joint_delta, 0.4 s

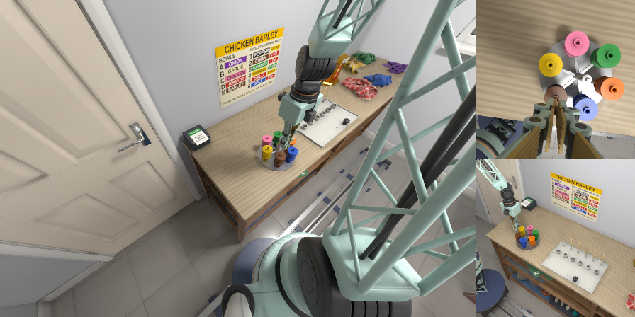R joints 5 19 138 0 24 -39, 506 -39 192, -1 0 -100, 57 -82 0, 4. Torso joints 166. Base. Camera 52 205 735, 58 -4 -81, -7 -100 0

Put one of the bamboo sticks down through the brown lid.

R500535516500444501496 B500500500
